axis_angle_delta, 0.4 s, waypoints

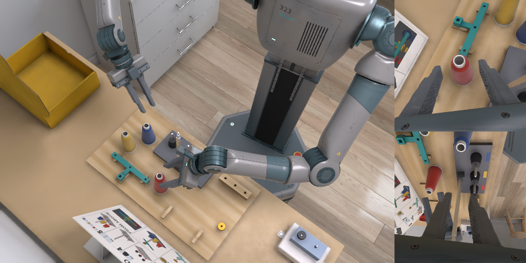R 430 -367 261, 20 54 -82, -94 34 0, 30. L 578 -211 132, 21 -58 -79, -94 -34 0, 64. Camera 969 92 1403, -42 -20 -89, -48 88 2

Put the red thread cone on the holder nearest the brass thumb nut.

right position: 0.0 0.0 0.0
left position: 1.3 -3.5 -4.9; rotation: 0.51 -0.65 -0.57 0.5
